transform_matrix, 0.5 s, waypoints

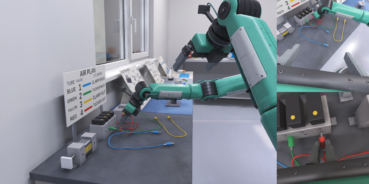R 867 -39 43, 56 5 -83, 8 -100 -1, 13. L 499 251 364, 50 -57 -65, -77 -63 -4, 110. Camera 451 945 430, 30 -93 -21, -95 -31 -1
right matrix: 0.825 0.075 0.561 0.867 0.058 -0.997 0.049 -0.039 0.563 -0.008 -0.827 0.043; gripper: 0.013
left matrix: 0.390 -0.773 0.501 0.499 -0.521 -0.634 -0.571 0.251 0.759 -0.038 -0.650 0.364; gripper: 0.110

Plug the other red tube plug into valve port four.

right matrix: 0.824 0.076 0.562 0.874 0.058 -0.997 0.050 -0.038 0.564 -0.009 -0.826 0.043; gripper: 0.000
left matrix: 0.389 -0.773 0.501 0.498 -0.522 -0.634 -0.571 0.251 0.759 -0.040 -0.650 0.364
